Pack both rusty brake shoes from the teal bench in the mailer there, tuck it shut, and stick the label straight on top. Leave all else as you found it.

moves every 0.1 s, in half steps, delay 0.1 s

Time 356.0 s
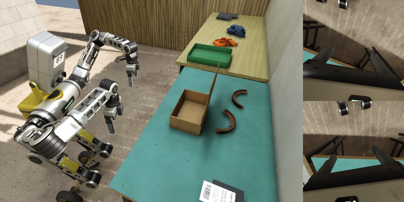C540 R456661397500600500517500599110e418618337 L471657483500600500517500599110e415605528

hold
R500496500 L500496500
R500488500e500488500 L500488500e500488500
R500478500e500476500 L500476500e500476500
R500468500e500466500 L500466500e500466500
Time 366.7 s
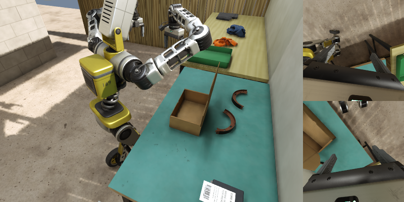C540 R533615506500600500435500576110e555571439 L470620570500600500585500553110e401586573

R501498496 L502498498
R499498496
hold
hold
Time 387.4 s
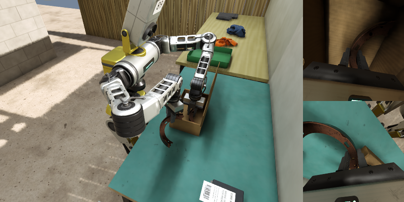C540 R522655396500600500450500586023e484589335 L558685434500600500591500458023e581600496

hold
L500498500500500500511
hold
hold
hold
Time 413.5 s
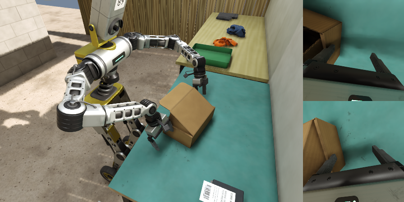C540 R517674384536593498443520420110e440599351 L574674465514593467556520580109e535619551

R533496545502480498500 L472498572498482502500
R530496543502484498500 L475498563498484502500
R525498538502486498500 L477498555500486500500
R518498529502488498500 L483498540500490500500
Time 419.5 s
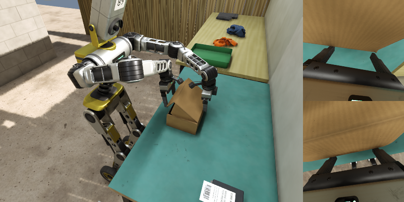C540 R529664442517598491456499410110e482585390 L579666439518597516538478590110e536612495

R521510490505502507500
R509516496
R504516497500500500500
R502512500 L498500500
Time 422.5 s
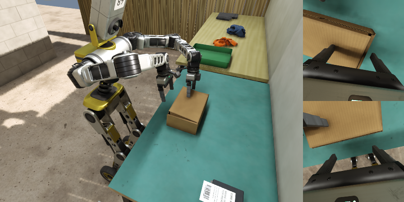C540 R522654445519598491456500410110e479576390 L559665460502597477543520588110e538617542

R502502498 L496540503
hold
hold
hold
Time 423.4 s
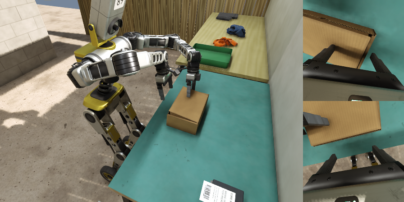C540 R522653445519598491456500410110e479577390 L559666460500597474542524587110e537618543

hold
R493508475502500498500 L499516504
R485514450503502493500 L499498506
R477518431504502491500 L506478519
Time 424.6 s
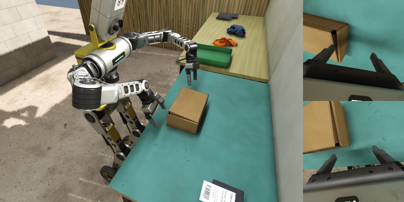C540 R510669407546589502464521409110e442593352 L566664487516592464551523583110e521616572

R530546440500486480500e447560475 L494562513480506479500
R543536458498486486500 L494560501485504482500
R544526476497490492500 L493548495489504486500
R532514496499494496500 L492526487492502491500
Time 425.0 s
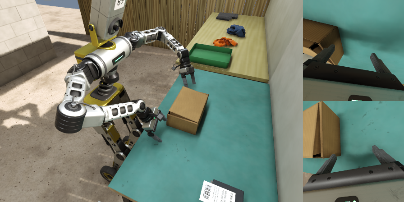C540 R517678396557582507476525406110e437602349 L565676490528583452559525577110e514617578

R517502513500498498500 L491508483
R509498515 L491500485
R506500511 L496500491
R503500506 L499500494
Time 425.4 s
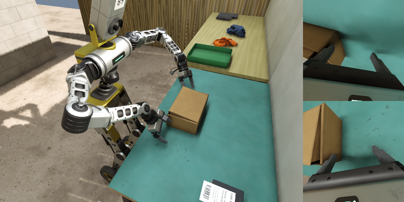C540 R521679398558581508478525406110e441603350 L563678487530581450560525576110e515618578

L499500496
L499500496
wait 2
R503500506 L497500494
R503500508 L496498491
R505494505500500502500 L500494490501502504500
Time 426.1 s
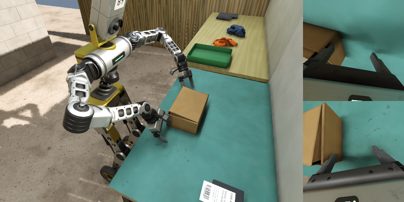C540 R521679398558581508478525406109e441603350 L563678487531581450559525577109e515619577

R509486504503498506500 L504486489503502506500
R513476502504496509500 L508476486505504507500
R516468499504496509500 L510468486506504509500
R522464498504496511500 L515464483506504511500
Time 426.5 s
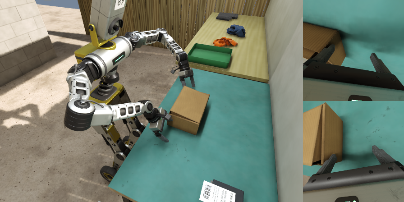C540 R523675397553585509477524406109e443598352 L565675486526584453559524577109e518618575

R524462498504494513500e516480509 L519462482506506513500
R526462495504494513500 L521462480506506513500
R528464495506494513500 L521464480506506513500e532492464
R529464493506496513500 L523466480506506513500e533488459
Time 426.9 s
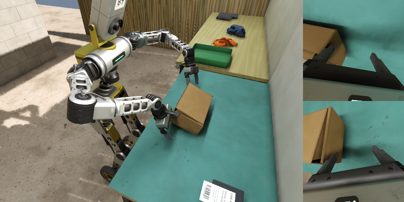C540 R527668395543590512477524406109e446594354 L569668483517589459559524577109e525618568

R531466492507496515500 L527466479506504513500
R533468492505494515500 L527468479508504513500
R533472494504494513500 L527472479508506513500
R530474497506496511500 L523476480506506511500
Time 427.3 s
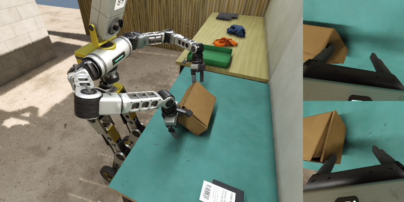C540 R534662392531594516477524406109e453592357 L576662480507594465559524577109e532616557

R524480498505496507500 L517480483504504509500
R514486501505498503500 L508486486
hold
hold
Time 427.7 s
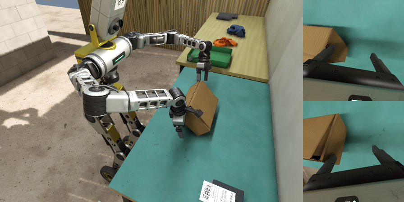C540 R538659390525595518477524406109e456593359 L579659479501595469560524577109e534615552

hold
R492504512501500492500 L487504496493500497500
R481512518498502488500 L476512502490498492500
R471518521497504484500 L467520508490496488500
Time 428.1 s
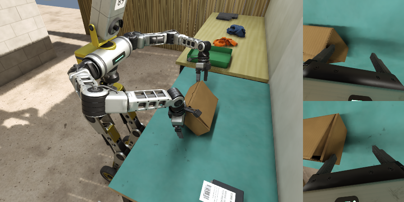C540 R535661391529594517477524406109e453592357 L577660480505594466560524577109e532616556

R470524524499504482500 L463524509488496488500
R468528524499504482500 L461530509486496488500
R468532524498504480500 L463532509485496486500
R470534524498502480500e478508490 L465534508485498486500
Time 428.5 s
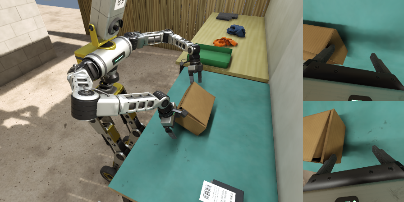C540 R528667394542590512477524406109e446594354 L570667483517590459559524577109e525618568

R473536521499502482500e482512491 L467536506485498486500
R477536520499502482500 L470534503488496488500
R481532518499502484500 L474532503490498490500
R485524517500502488500 L480524500490500492500
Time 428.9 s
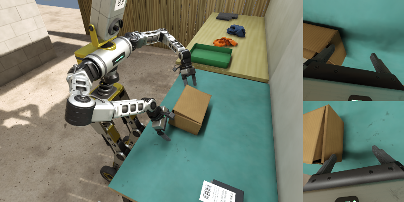C540 R523675397554584508477524406109e443598351 L565675486527584453559524577109e518619575

R490518514501502492500 L485518497491500496500
R496512511501500494500 L489512494493500497500
R497508509 L491508496496500499500
R494504501 L496504501
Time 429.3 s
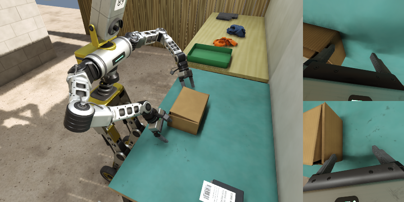C540 R521678398558581507477525406109e441602351 L563678486531581450559525577109e516619577

R492502491 L502500510
R494494477496496499500 L507486515503500504500
R497482462489492496460e468496492 L513468514505498507500
R503474440476482492460e460496491 L514450510513496516500
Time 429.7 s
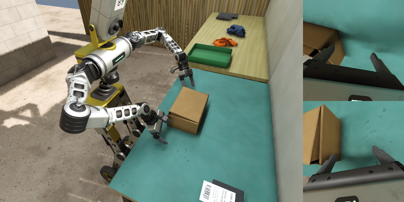C540 R520677393559581507481522404101e436602349 L564675489528583451558525577110e515617578

R512470419461474489460e456502492 L512436500518494523500
R523468400447466487463 L506436479523492526500e555490445
R531466389436458485500e467498496 L502444457525492528500e569492420
R534466382430456486500e471504497 L495458436525492526500e570494404
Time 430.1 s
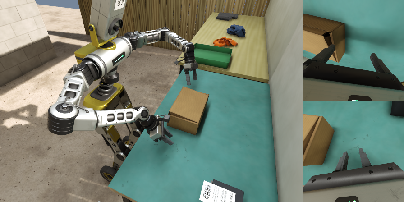C540 R525669372567574493507484401034e428602348 L566661485513593467549523584110e526615567

R533468380427458491500e479506498 L488476421522492522500e563492397
R533464380424462493500e492504499 L483490418517494515500
R534464382422464498500e494504499 L480504420510496508500
R533464388423466502500e502510500 L480518436
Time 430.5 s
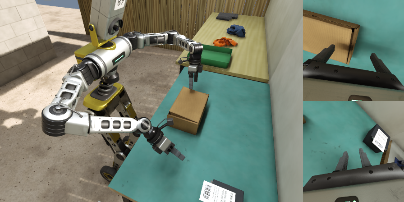C540 R532662346575561475531434432034e425602347 L562659467502598480543517589110e537614545

R530468395427472503500e504512499 L484528454500500500500
R524472410438478503500e510510500 L490534477
R518478430450484503500e510508500 L495532493
R509488462472490503500e502508500 L498528498
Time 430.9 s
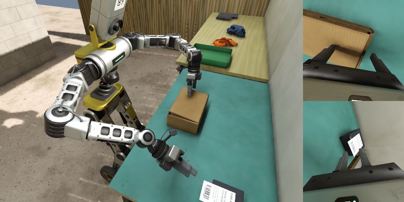C540 R538656325579548462542412476034e426605347 L560665461502598480543517589110e538617541

R504494489e500502500 L498524500
L498522500
L498518500
L498510500
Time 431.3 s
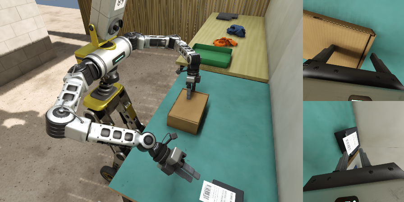C540 R538655324579547462543412480034e427605347 L560669461502598479542518589110e538619541

hold
L498508500
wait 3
R498502500
hold
